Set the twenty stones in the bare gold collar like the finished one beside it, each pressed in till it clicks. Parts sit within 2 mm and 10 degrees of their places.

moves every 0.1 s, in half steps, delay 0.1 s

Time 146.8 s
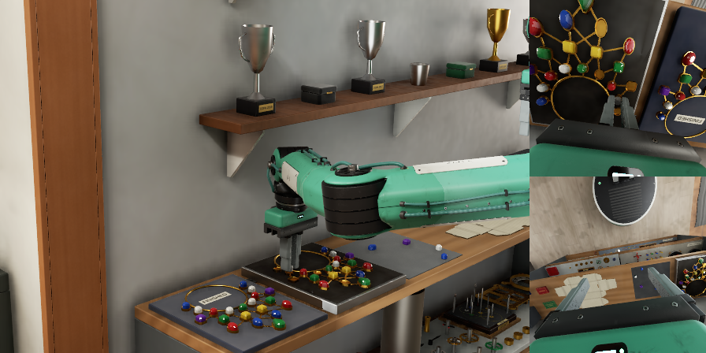C515 R642588670500600500428500431110e714548726 L511657638500600500428500430013e532591547

L502502499500500500510
L502500499500500500506
hold
hold
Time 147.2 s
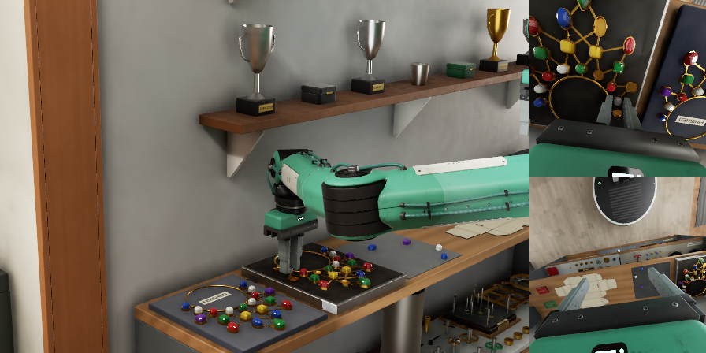C515 R642588670500600500428500431110e714548726 L511658638500600500428500430019e532591547

hold
L503496500
L503492500
L502486499
L502480499
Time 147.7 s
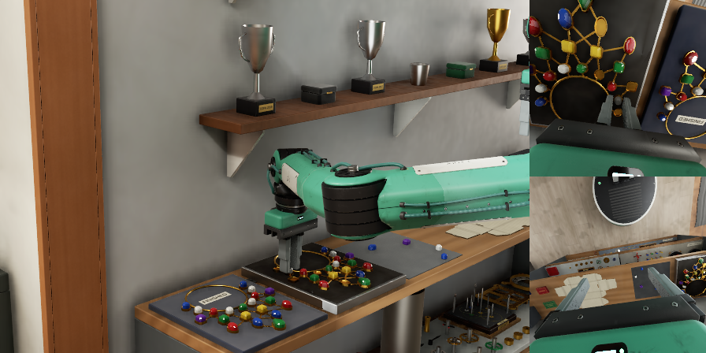C515 R642588670500600500428500431110e714548726 L511657638500600500428500430019e532591547

L502484499
L502490499
hold
hold
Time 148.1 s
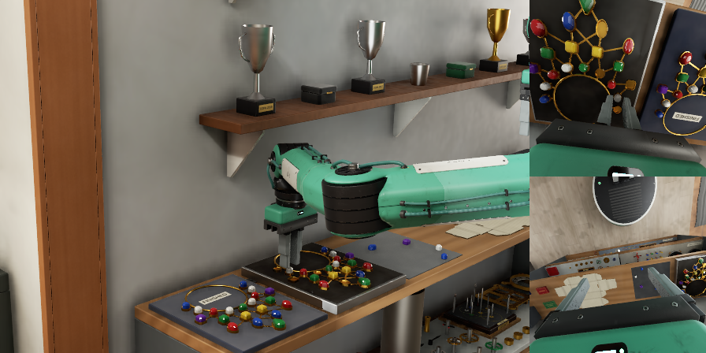C515 R642588670500600500428500431110e714548726 L511655638500600501428500430019e532590547

L503498500500500500481
hold
hold
hold
